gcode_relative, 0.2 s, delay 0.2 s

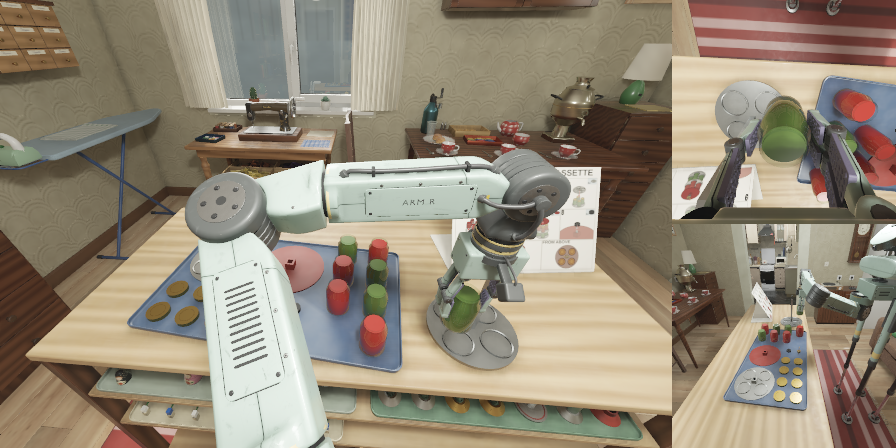R 576 -199 169, 8 1 -100, -4 100 1, 56. Base. Camera 244 7 560, 82 6 -57, 7 -100 0

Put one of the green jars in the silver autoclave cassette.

G91 G1 X-1.2 Y-48.2 Z-9.5 A0.0 B0.0 C0.0 S46.8
